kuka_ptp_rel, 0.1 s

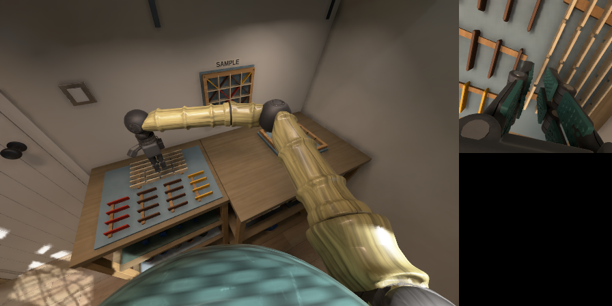R joints 92 4 88 94 91 89 -24, 626 261 928, 0 0 -100, 91 41 0, 17. Torso joints 610. Base. Camera 132 -9 1461, 71 -8 -70, -11 -99 0

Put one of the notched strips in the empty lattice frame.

PTP_REL {A1 -1.00, A2 -0.02, A3 -0.92, A4 -0.84, A5 -1.08, A6 -0.88, A7 0.87}
SET_torso({t1 1.0})
